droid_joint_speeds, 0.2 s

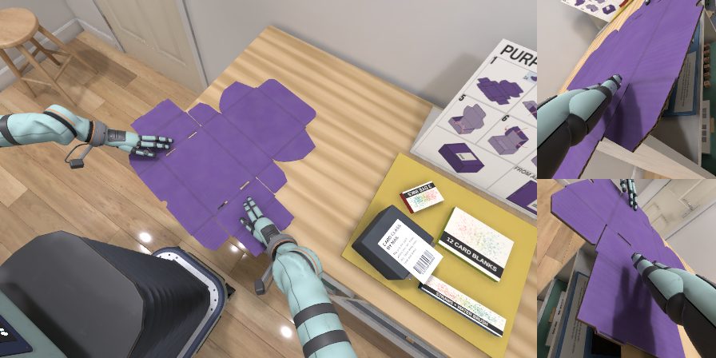R joints 48 74 -74 108 99 -20 -29, 424 -218 779, 8 12 -99, 46 88 14, 25, tips 46 88 62, 22 120 81, 6 129 85. L joints 17 55 -34 117 60 -50 16, 416 190 779, 9 -10 -99, -71 69 -14, 26, tips 46 -87 63, 22 -120 82, 4 -130 84. Torso joints 237. Base. Camera 328 -293 1440, 32 20 -93, 56 -83 1

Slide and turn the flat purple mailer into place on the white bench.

[0.00, 0.00, 0.00, -0.01, 0.02, 0.00, -0.02, 0.88, 0.000, 0.000, 0.000, 0.000, 0.000, 0.000, -0.008, 0.002, -0.006, 0.45, 0.05, -0.04, -0.14, 0.46, -0.21, 0.05, 0.77, 0.000, 0.000, 0.000, 0.000, 0.000, 0.000, 0.001, 0.007, 0.002, 0.000, 0.000, 0.000, 0.00]
